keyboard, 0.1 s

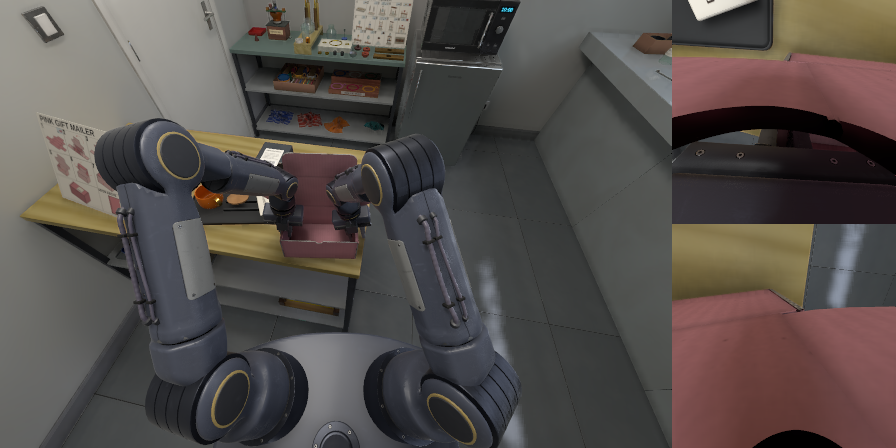R 70 693 453, 23 97 0, 97 -23 -1, 33. L -160 670 446, -10 100 0, 100 10 -1, 12. Base. Head 0 54. Camera 719, 0 81 58, 100 0 0

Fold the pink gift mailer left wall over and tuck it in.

R> x1 L> x12
